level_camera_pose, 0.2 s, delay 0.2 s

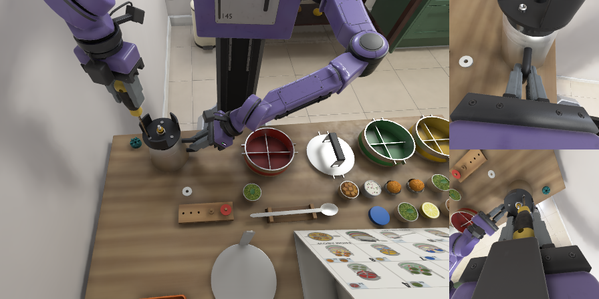R -198 384 347, 0 100 0, -96 0 29, 33. L -81 613 373, -77 64 -4, -5 0 100, 14. Base. Camera 674, 1 87 50, 100 -1 0
R451596337500600500404500529033 L480653343423564496495500600014 B500500500

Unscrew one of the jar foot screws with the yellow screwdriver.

R450598337500600500403500525000 L480653343423564496494500600000
